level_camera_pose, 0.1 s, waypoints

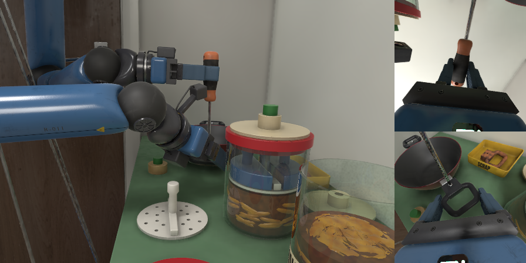R 25 193 586, 48 57 67, 81 0 -58, 83. L 31 18 624, 100 3 7, -7 -1 100, 33. Base. Camera 252, 1 23 97, 100 -3 0
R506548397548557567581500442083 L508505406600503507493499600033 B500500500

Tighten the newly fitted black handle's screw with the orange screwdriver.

R506548397548557567581500442074 L508506406600504507493499600000 B501500500
